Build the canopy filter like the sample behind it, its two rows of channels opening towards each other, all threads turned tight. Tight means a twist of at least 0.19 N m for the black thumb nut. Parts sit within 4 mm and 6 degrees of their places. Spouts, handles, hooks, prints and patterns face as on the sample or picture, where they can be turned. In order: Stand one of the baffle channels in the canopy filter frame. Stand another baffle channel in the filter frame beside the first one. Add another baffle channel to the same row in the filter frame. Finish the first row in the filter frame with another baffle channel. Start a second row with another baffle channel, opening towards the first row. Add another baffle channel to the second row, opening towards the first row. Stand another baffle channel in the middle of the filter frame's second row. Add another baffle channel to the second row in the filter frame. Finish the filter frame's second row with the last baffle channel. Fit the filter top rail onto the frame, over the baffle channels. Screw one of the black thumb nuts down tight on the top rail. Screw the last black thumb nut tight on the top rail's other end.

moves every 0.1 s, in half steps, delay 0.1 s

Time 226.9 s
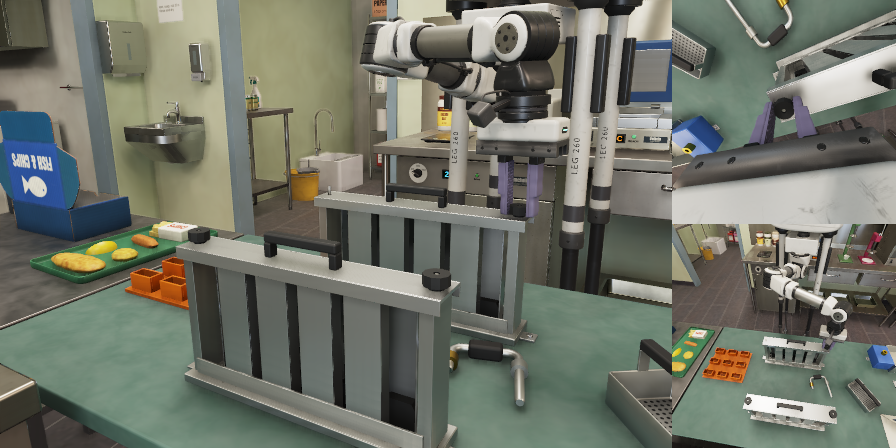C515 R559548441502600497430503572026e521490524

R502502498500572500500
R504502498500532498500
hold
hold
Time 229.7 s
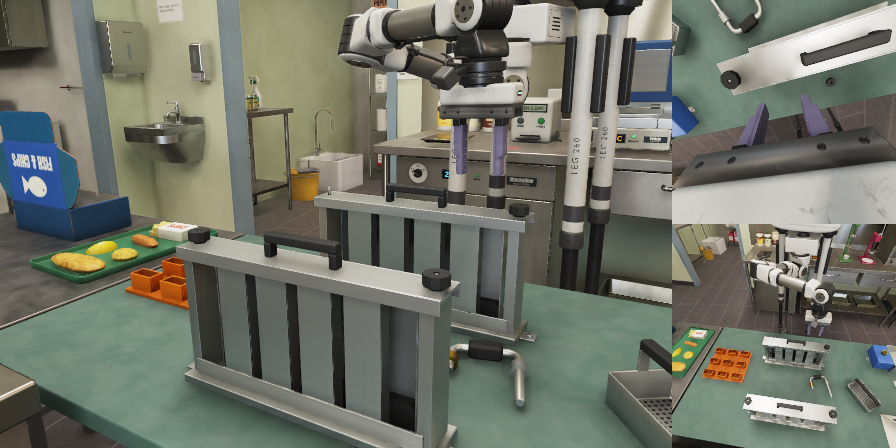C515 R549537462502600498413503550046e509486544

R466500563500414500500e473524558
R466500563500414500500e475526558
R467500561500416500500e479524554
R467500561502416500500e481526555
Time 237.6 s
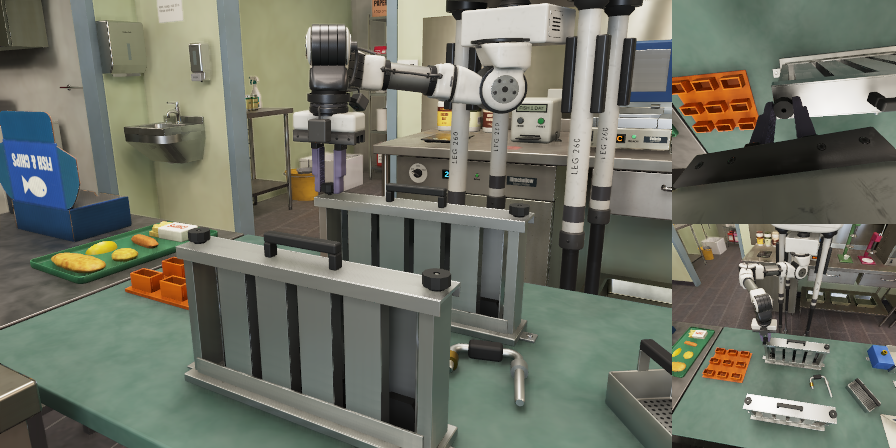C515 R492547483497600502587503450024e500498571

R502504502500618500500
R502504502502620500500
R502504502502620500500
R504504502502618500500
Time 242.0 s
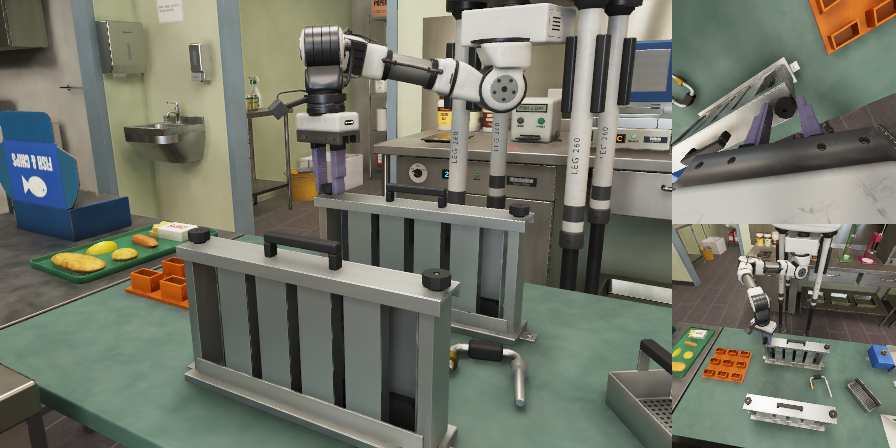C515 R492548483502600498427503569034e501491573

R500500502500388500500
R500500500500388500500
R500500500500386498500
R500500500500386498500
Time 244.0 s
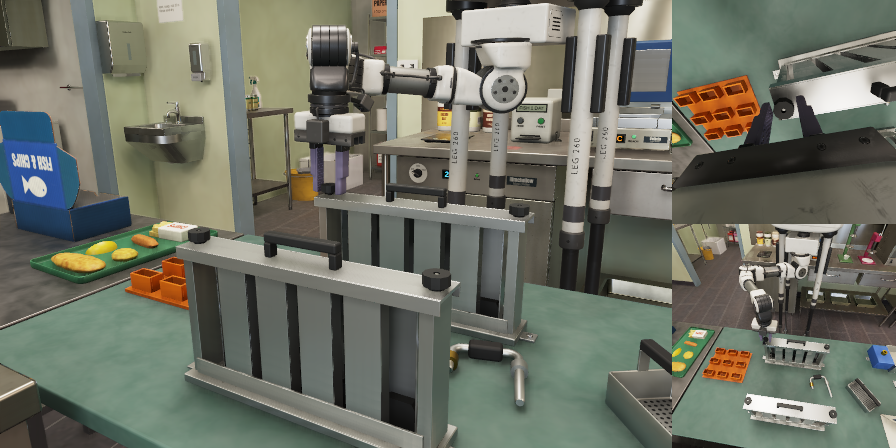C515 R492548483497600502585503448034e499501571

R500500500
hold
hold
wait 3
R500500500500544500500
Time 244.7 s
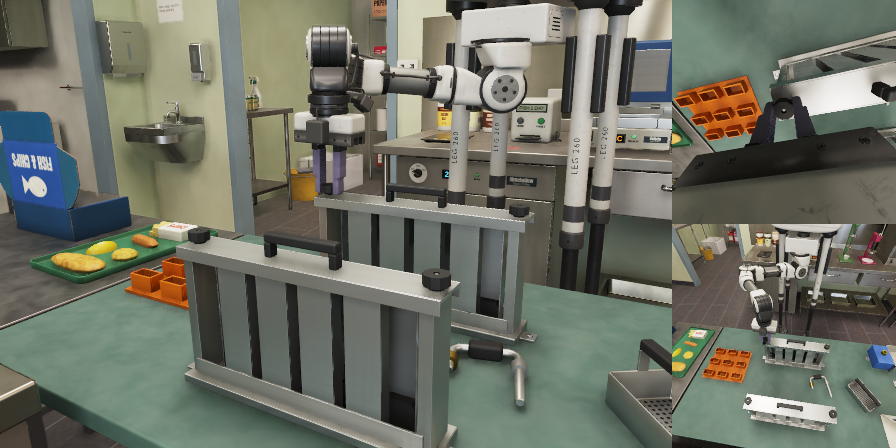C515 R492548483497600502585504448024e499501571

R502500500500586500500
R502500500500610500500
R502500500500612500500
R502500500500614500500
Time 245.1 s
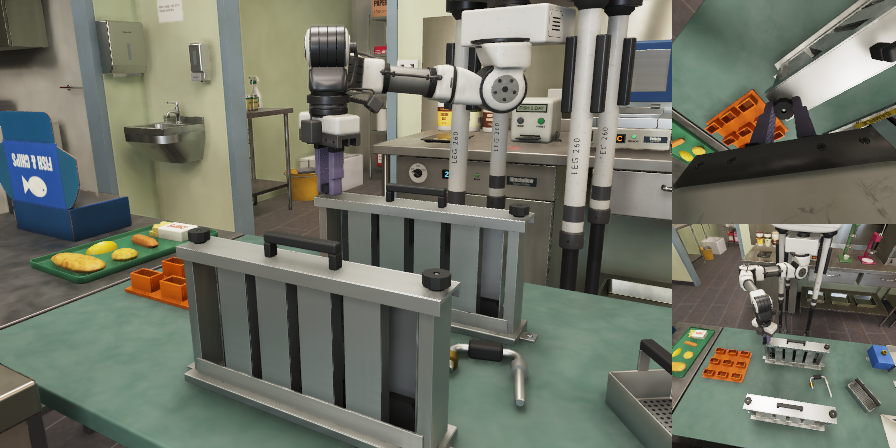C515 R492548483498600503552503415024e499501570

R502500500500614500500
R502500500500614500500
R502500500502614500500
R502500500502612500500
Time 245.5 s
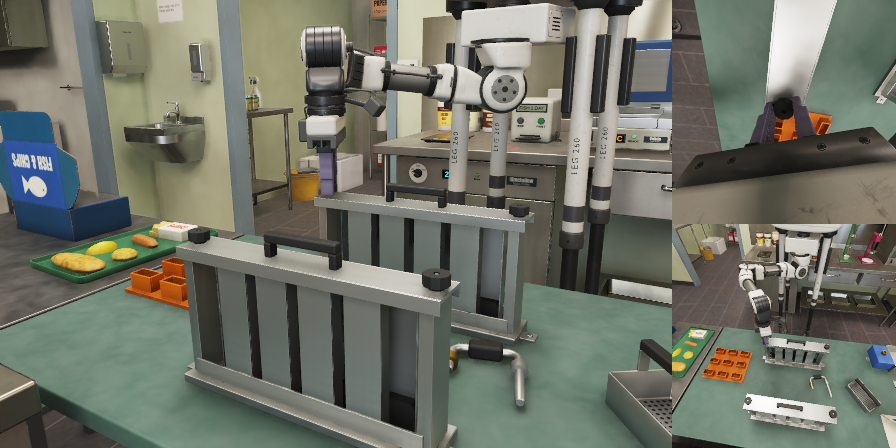C515 R492548483501600503477503403024e500499570

R502500500502612500500
R502500500502614500500
R504500500502614500500
R504500500502612500500
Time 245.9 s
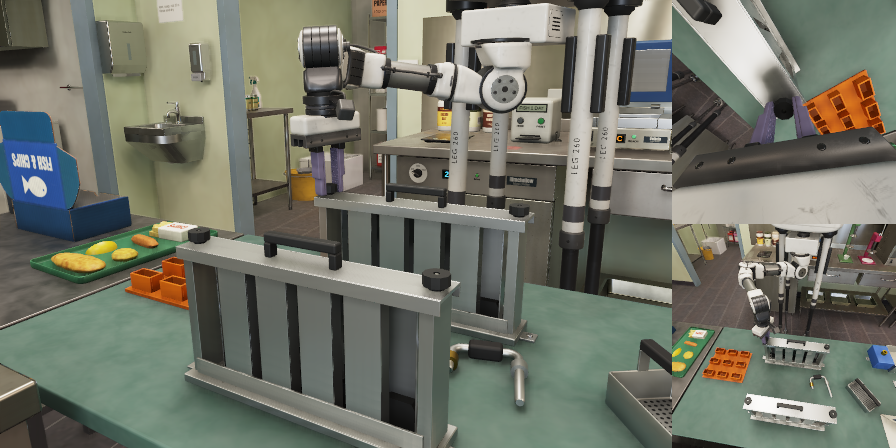C515 R492548483503600501415503448024e500497571

R504500500500612498500
R504500500500614498500
R504500500500614498500
R504500500500612498500
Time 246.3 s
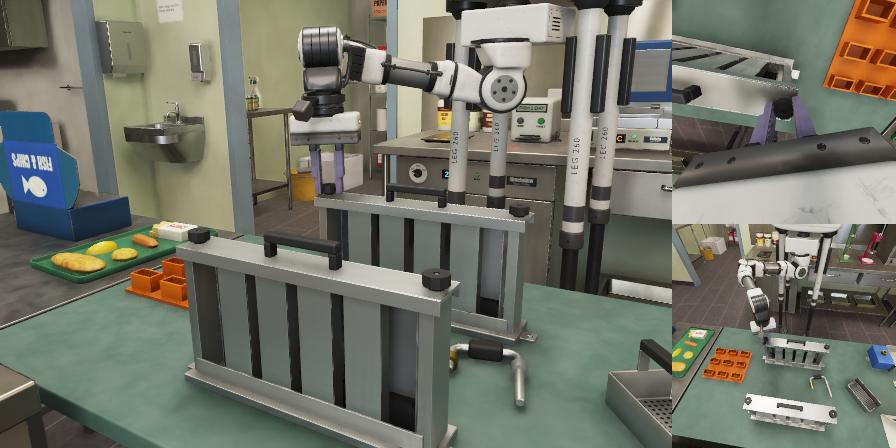C515 R492548483502600499403503523024e500494573

R502500498500612498500e502490502
R502500498500614498500
R502500498500614498500
R502500498500612500500
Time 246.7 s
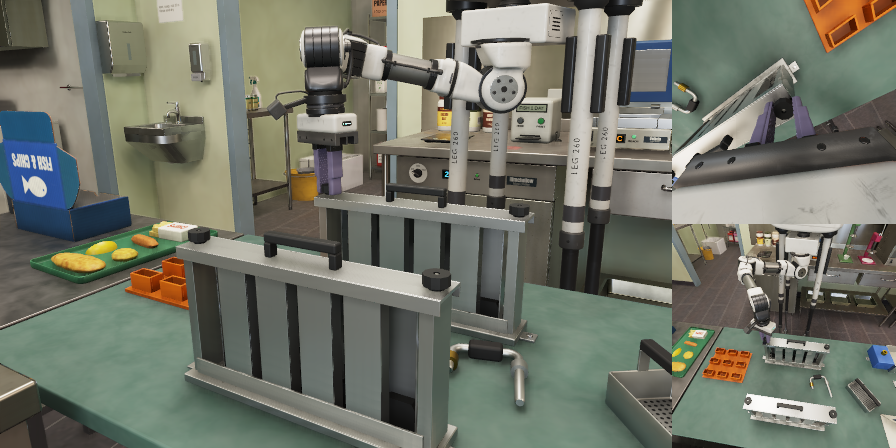C515 R492548483501600497448503585024e501491574

R502500498500612500500
R502500498500614500500
R502500498500614500500
R502500498500612500500
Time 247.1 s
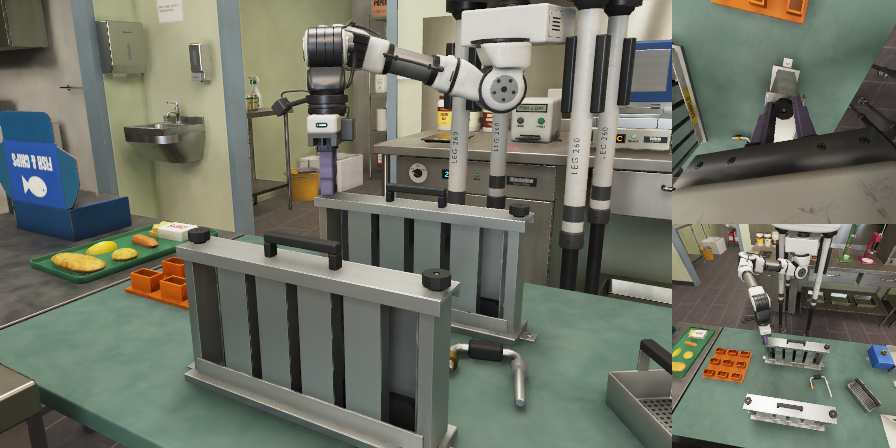C515 R492548483499600497523503597024e502486574

R502500500500612500500
R502500500500614500500
R502500500500606500510
R502500500500570500500
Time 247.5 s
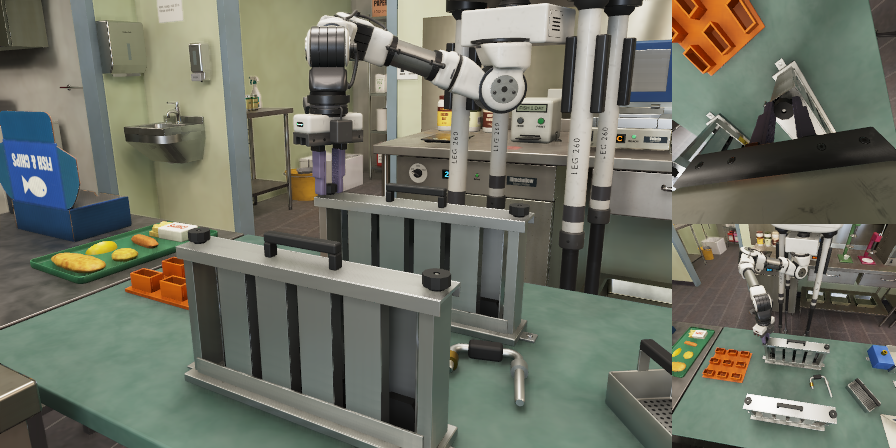C515 R492548483497600499585503553024e504480573

hold
hold
hold
hold
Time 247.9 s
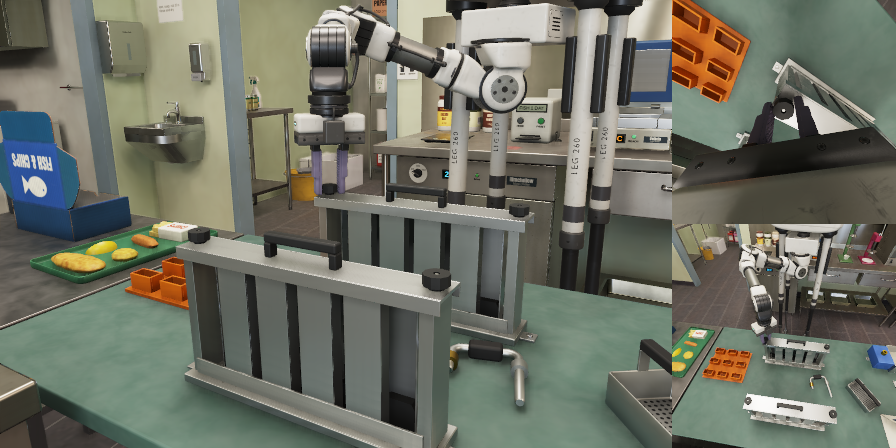C515 R492548483497600499597503524034e505478572

R498500498500492500500
R498500498500456500500
R500500498500416500500
R500500500500392500500e487532511
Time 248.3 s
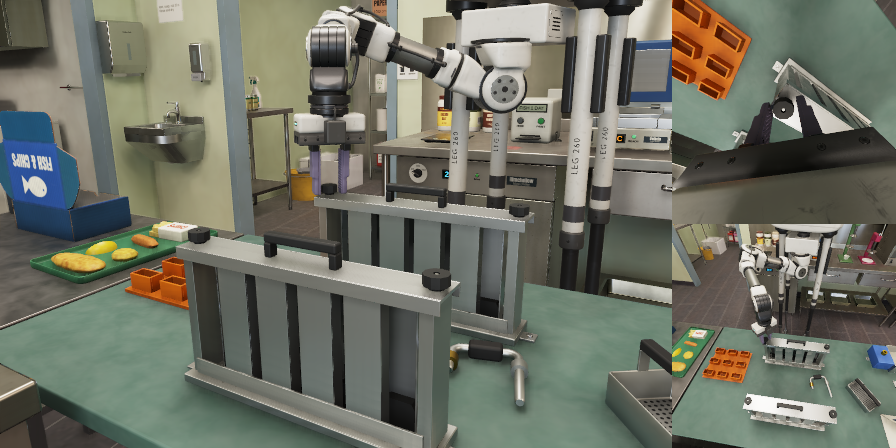C515 R492548483497600499594503535034e505479572

R500500500500388500500
R500500500498388500500
R500500500500388500500
R502500500500386500500
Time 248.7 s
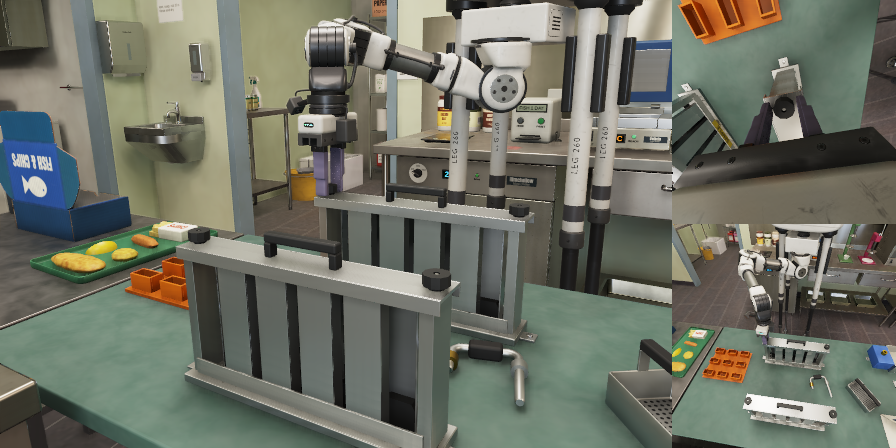C515 R492548483498600497544503590034e502485574

R502500500500386500500
R500500500498386500500
R500500500500386500500
R502500500500386500500
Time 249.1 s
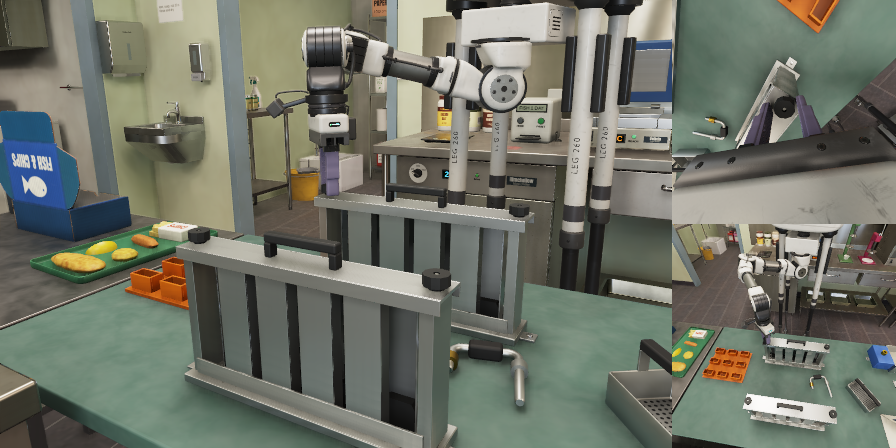C515 R492548483501600497468503595034e501489574

R502500500500388500500
R500502500500388500500
R500500500500386500500
R500500500500386500500
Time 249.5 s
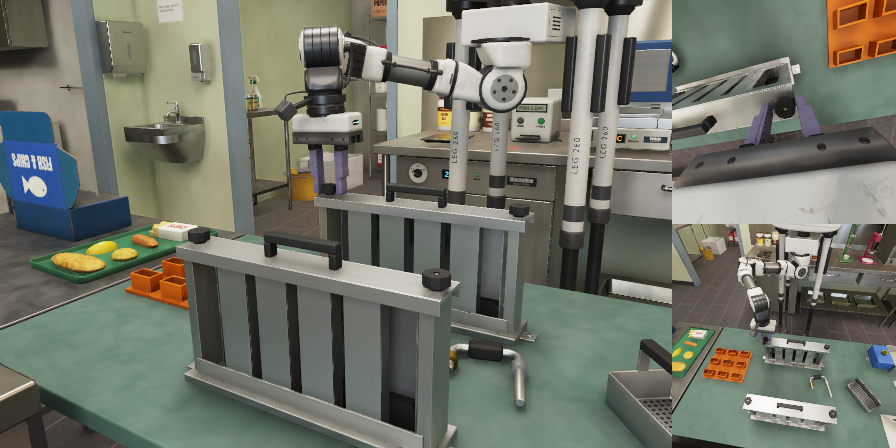C515 R492548483503600498411503545034e500493573

R500500502500386500500
R500500502500388500500e497522492
R500500500500388500500
R500502500500386498500
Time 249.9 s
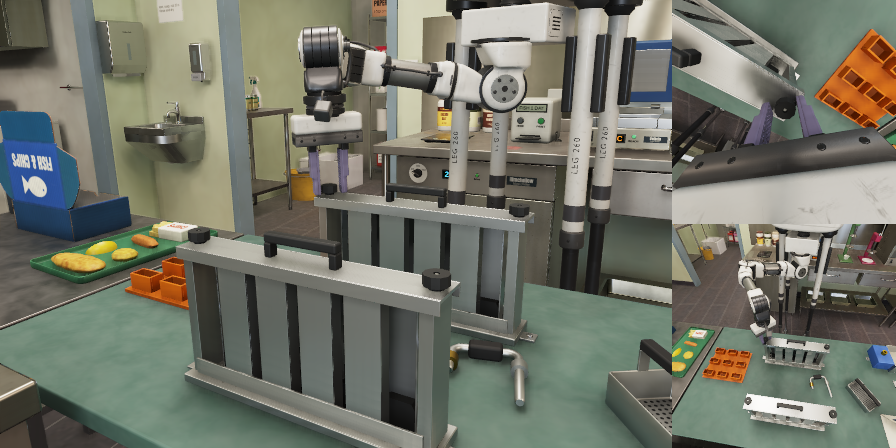C515 R492548483503600501405503468034e500496572

R500500500500386500500
R500500502500386500500
R500500500500386500500
R498500500500386500500
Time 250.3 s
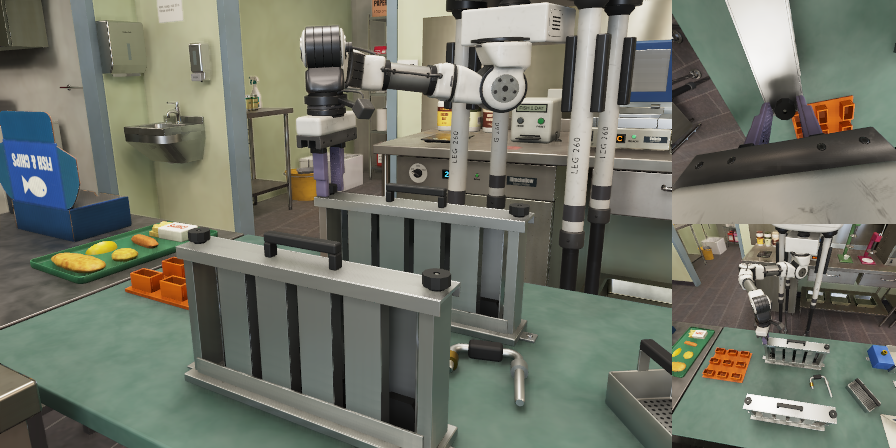C515 R492548483501600503456503410034e499499571

R498500500500388500500
R500500502500388500500
R500500500500386500500
R498500500500386500500
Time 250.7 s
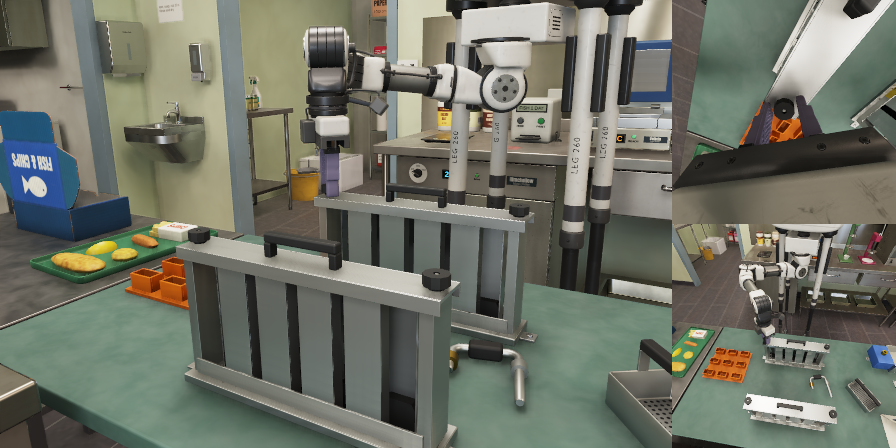C515 R492548483499600503532503405034e499500571

R498500498500394500500
R500500500500430500500
hold
R500500500
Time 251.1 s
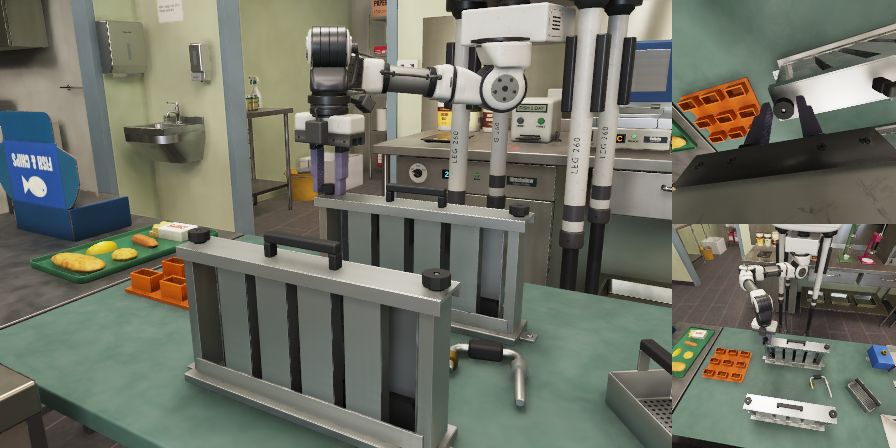C515 R492548483497600501585503447034e499501571

R500500500500500500466
hold
R500500500
hold
hold
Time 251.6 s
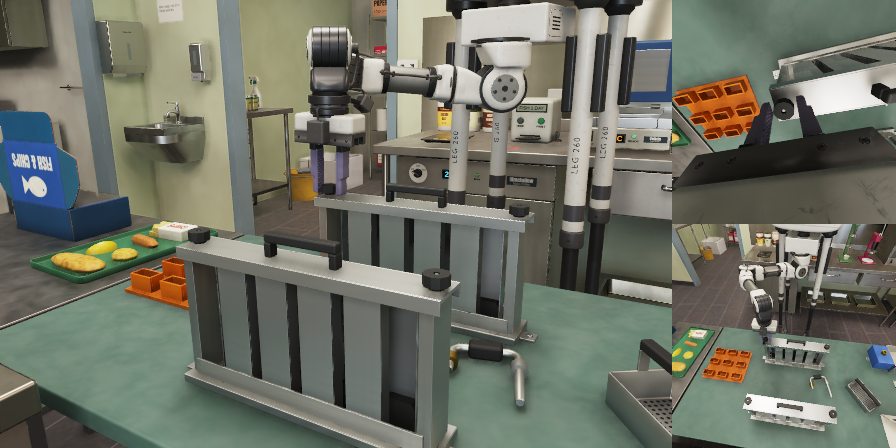C515 R492548483497600501586503449030e499501571

hold
hold
hold
R500500500502544500500
R500500500502588500500e501504492
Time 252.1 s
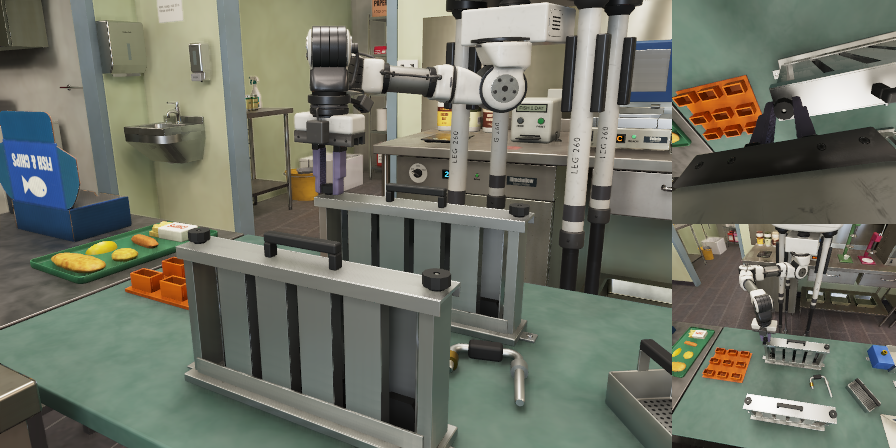C515 R492548483497600501585503447024e499501571

R500500500500612500500
R502500500500612500500
R502500500502614500500
R502500500502614500500
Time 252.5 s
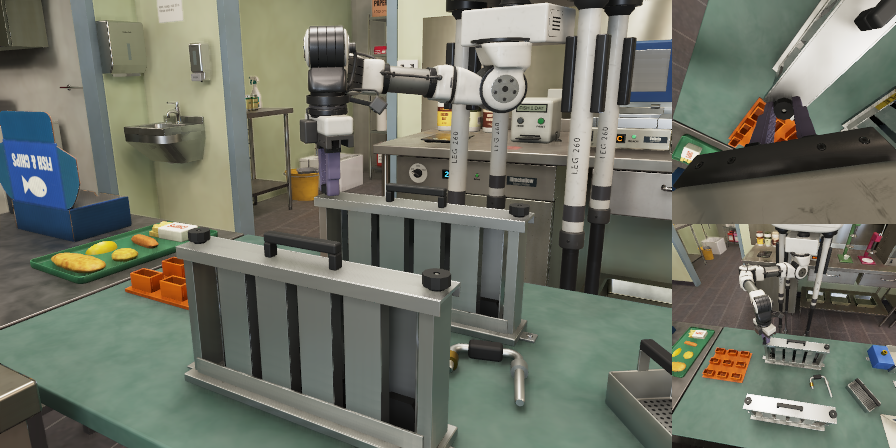C515 R492548483499600503526503403024e499501570

R502500500500614500500
R502500500500612500500
R502500500502614500500
R502500500502614500500
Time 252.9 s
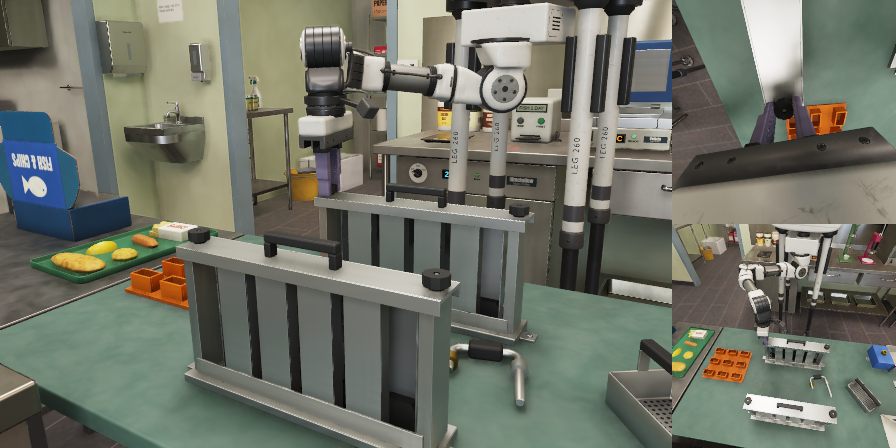C515 R492548483501600502450503413024e499499571

R502500500500614500500
R502500500500612498500
R502500500500612498500
R504500500500614498500
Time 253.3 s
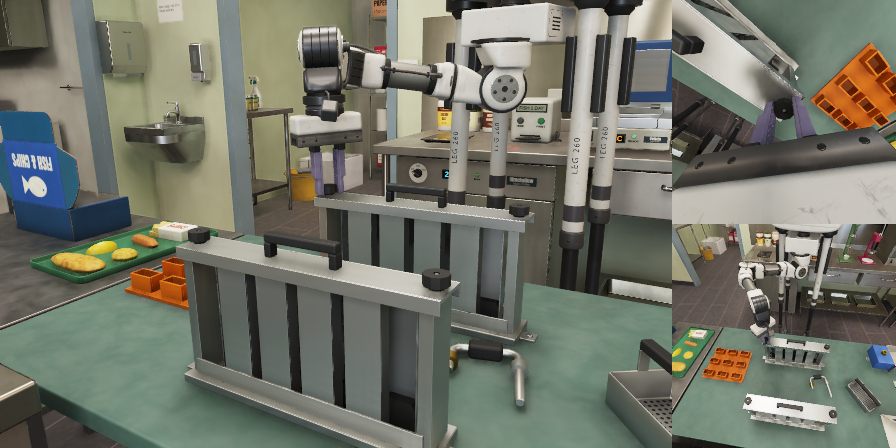C515 R492548483503600500403503474024e500497572

R504500500500614498500
R504500500500614498500
R504500500500612498500
R504500500500612498500
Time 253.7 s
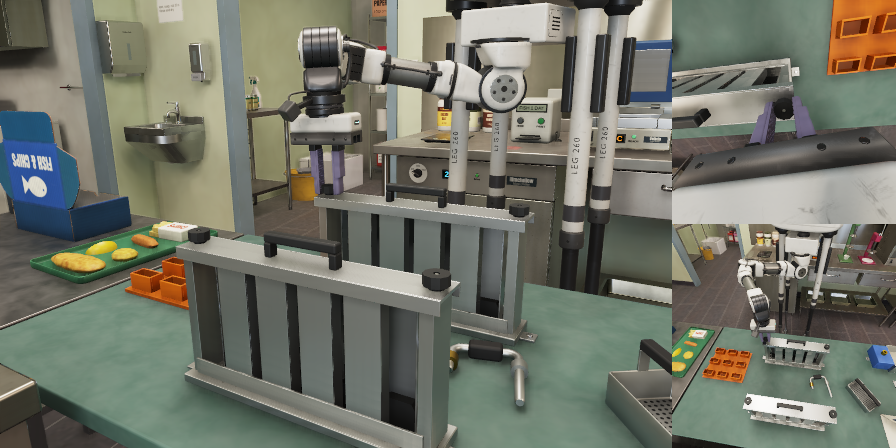C515 R492548483502600498409503542024e500494573

R504500500500614498500
R504500500500614498500
R502500498500612498500
R502500498500612500500
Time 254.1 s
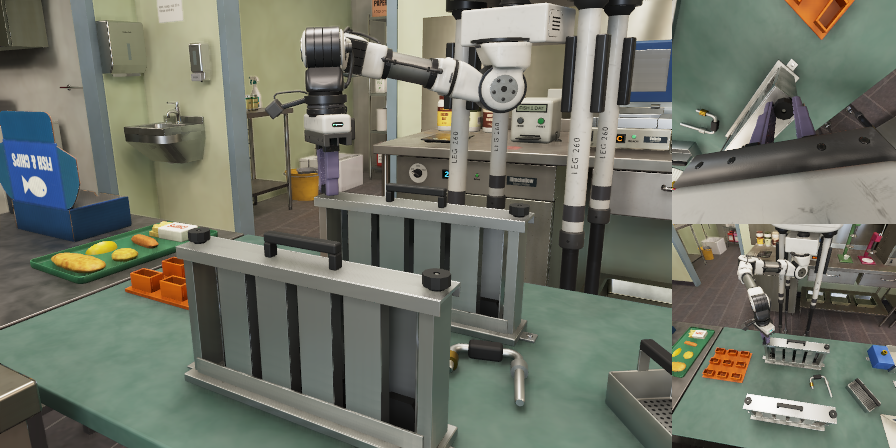C515 R492548483500600497475503597024e501490574

R502500498500614500500
R502500498500614500500
R502500498500614500500
R502500498500612500500
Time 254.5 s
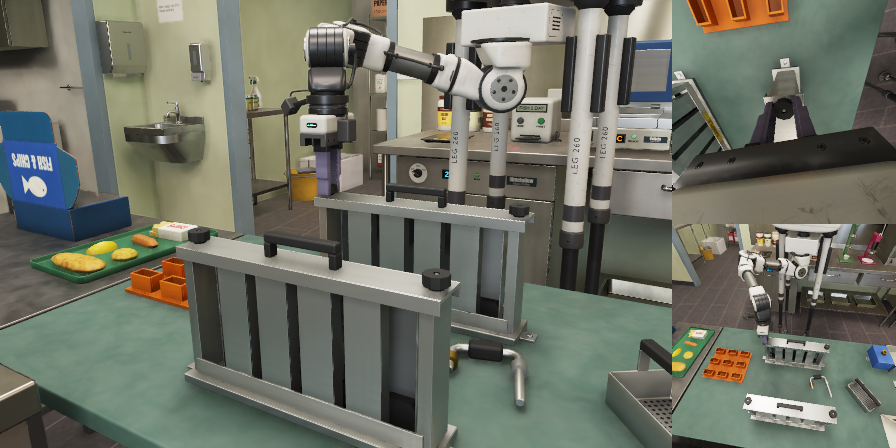C515 R492548483498600497550503586024e502485574

R502500498500612500500
R502500498500606500510
R502500498500570500500
R502500498500530500500
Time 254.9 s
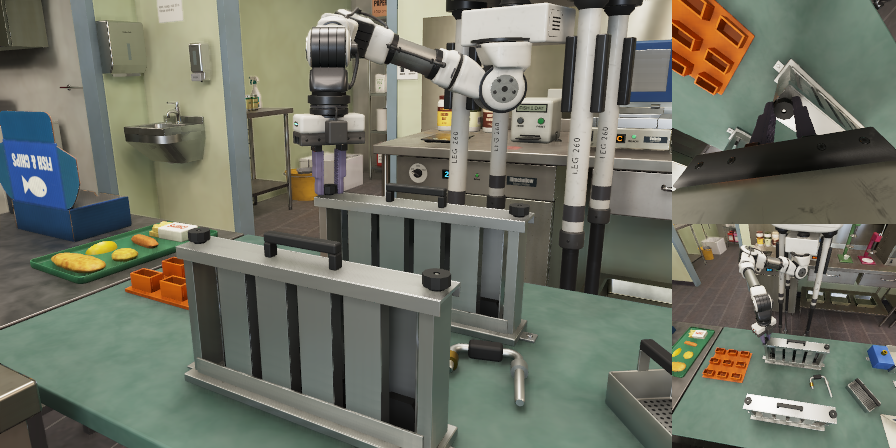C515 R492548483497600499596503529024e504480572

hold
R500500500500492500500
R498500500500456500500
R500500500500416500500e491524509
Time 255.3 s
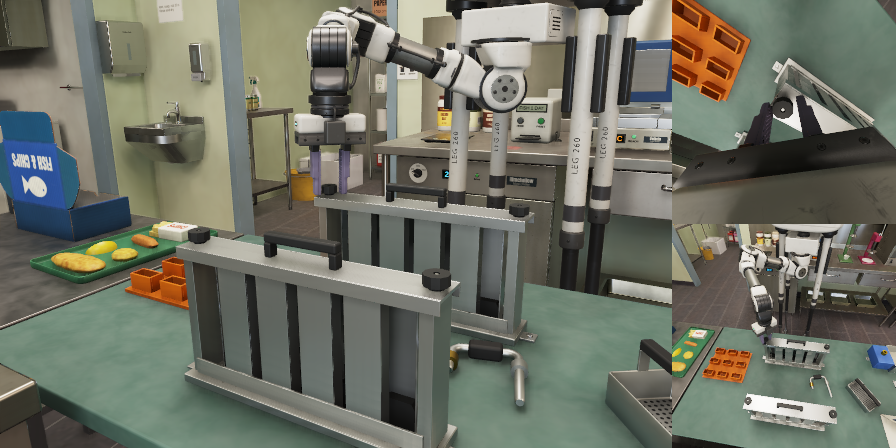C515 R492548483497600499596503528034e505479572

R500500500500392500500
R500500500500386500500
R500500500500386500500
R500500500500386500500
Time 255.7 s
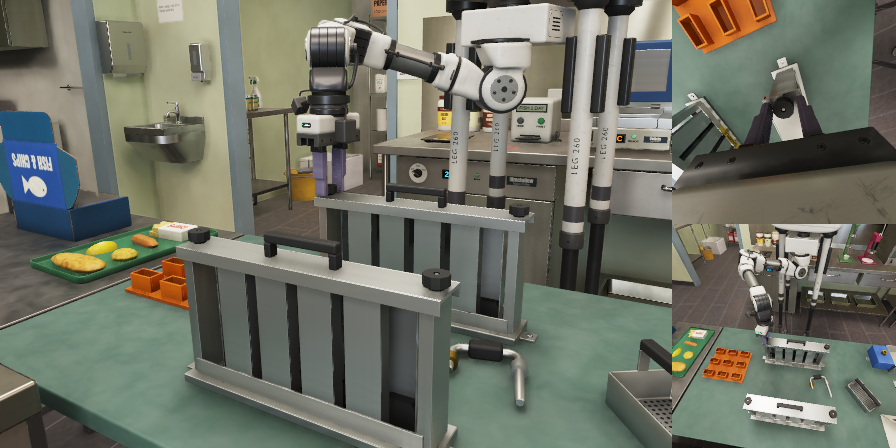C515 R492548483498600498553503585034e503484573

R500500500498388500500
R500500500500388500500
R500500500500386500500
R502500498500386500500
